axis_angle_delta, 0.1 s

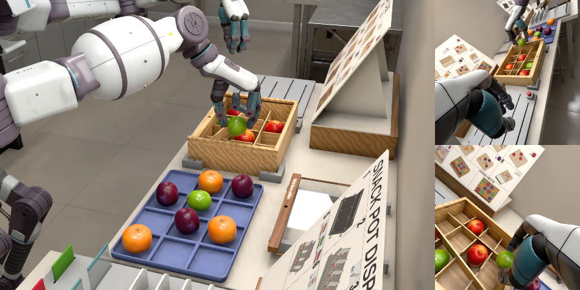R 873 38 919, 0 0 -100, 98 18 0, 24, tips 22 27 153, 22 87 155, 8 56 78. L 745 436 961, 0 0 -100, -71 71 0, 16, tips 22 -40 153, 34 -76 155, 9 -76 154. Base. Camera 1154 -966 1459, -27 82 -50, 95 31 -1

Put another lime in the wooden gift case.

right position: 0.2 0.2 -2.4; rotation: 0.55 -0.80 0.22 0.1; gripper: 0.9; thumb: 0.1 1.2 -0.2; index: 0.1 -1.1 -0.2; middle: 0.0 0.0 0.0
left position: 0.1 0.0 0.0; thumb: 0.0 0.0 0.0; index: 0.0 0.0 0.0; middle: 0.0 -0.1 0.0
base: 0.0 0.0 0.0
